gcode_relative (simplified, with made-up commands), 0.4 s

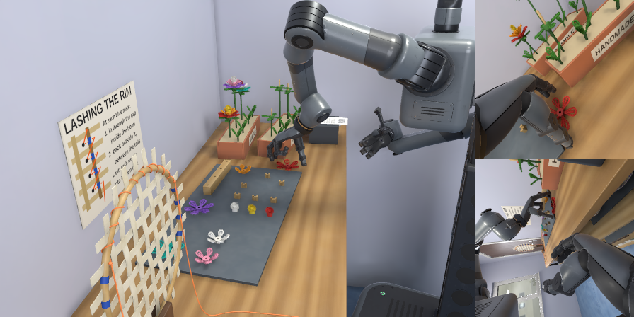R 217 -57 941, -34 83 44, 64 55 -53, 50, tips 17 13 124, 27 79 125, 6 80 125, -16 80 121. L 467 108 892, 0 0 -100, -100 7 0, 96, tips 17 9 123, 29 -103 125, 6 -103 124, -13 -40 67. Base. Camera -25 1328 1491, 45 -79 -41, -88 -47 -5

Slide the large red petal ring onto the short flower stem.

T1 G91 G1 X0.0 Y0.0 Z0.0 A0.0 B0.0 C0.0 S50.3
T2 G91 G1 X0.2 Y0.6 Z-11.0 A0.0 B0.0 C0.0 S95.8
